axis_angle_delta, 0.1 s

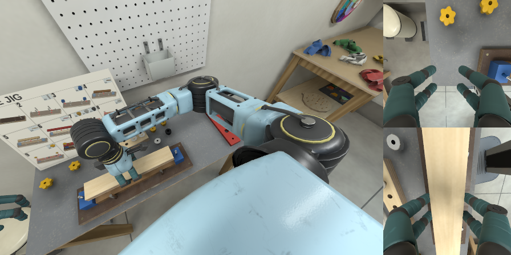R 357 21 102, 0 -1 -100, -97 23 0, 50, tips 19 -33 131, 19 33 131, -19 33 131, -19 -33 131. L 444 335 122, 0 0 -100, -22 -98 0, 38, tips 19 27 131, 19 -27 131, -19 -27 131, -19 27 131. Base. Camera 109 -44 578, 43 -37 -82, -64 -76 0

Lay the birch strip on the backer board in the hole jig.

right position: -0.1 0.2 -1.2; rotation: 0.51 -0.22 0.83 0.9; gripper: 3.5; thumb: 0.0 1.7 -0.4; index: 0.0 -2.7 -0.7; middle: 0.0 -2.7 -0.7; ring: 0.0 2.7 -0.8
left position: 0.0 -0.1 0.0; gripper: 3.7; thumb: 0.0 0.0 0.0; index: 0.0 0.0 0.0; middle: 0.0 0.0 0.0; ring: 0.0 0.0 0.0
base: 0.0 0.0 0.0
